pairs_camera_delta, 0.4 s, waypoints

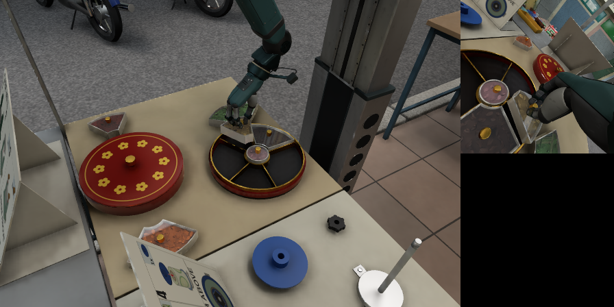R 31 -90 955, -1 71 70, -84 38 -40, 7, tips 16 34 124, 24 54 125, 7 57 125. Base. Camera 701, 1 -71 -70

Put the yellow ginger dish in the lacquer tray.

position x=+2 y=+5 z=+4 rotation rx=+1.9 ry=-4.9 rz=-1.4 grip=-7 thumb thumb_x=+1 thumb_y=+12 thumb_z=-4 index index_x=-1 index_y=-4 index_z=-2 middle middle_x=-1 middle_y=-9 middle_z=-4 | base forward=+0 left=+0 turn_left=+0.0
